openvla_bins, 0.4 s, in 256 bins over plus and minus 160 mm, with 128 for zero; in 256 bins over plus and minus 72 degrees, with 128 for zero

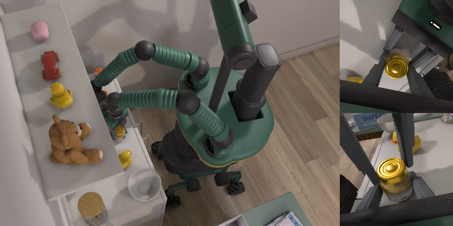R -248 107 1701, 45 89 10, -83 46 -32, 58. L -247 80 1659, -6 50 86, 59 -68 44, 49. Base. Camera 2361, 6 -50 -86

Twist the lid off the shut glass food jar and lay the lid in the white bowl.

128 128 128 128 128 128 112 128 128 128 133 88 58 91 128 128 128
